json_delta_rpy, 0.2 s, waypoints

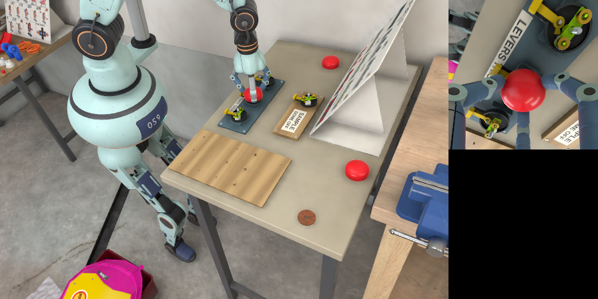R 355 167 42, -1 0 -100, 100 3 -1, 52, tips 0 -34 146, 30 17 146, -30 17 146. Base. Camera 819 -603 744, -44 54 -72, 86 49 -16

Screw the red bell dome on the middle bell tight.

{"arm": {"position": {"x": 0.7, "y": -0.5, "z": 0.9}, "rotation": {"roll": 0.0, "pitch": -0.3, "yaw": -53.0}, "grip": 0.27, "thumb": {"thumb_x": 0.0, "thumb_y": 10.8, "thumb_z": -3.3}, "index": {"index_x": -15.2, "index_y": -6.0, "index_z": -5.0}, "middle": {"middle_x": 12.8, "middle_y": -7.4, "middle_z": -4.3}}}
